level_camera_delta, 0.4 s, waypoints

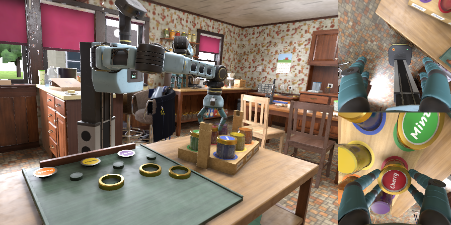R 191 226 918, 0 100 0, -97 0 23, 55, tips 19 -35 131, 19 36 131, -19 35 131, -19 -36 131. L 55 81 1198, 0 100 0, -27 0 -96, 112, tips 19 66 131, 19 -66 131, -19 -66 131, -19 66 131. Base. Camera 340, 1 19 98, 100 -5 0

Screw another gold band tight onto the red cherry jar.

R501504500500607500485t500516498i500474494m500474494r500526494 L500500500500500500500 B500500500
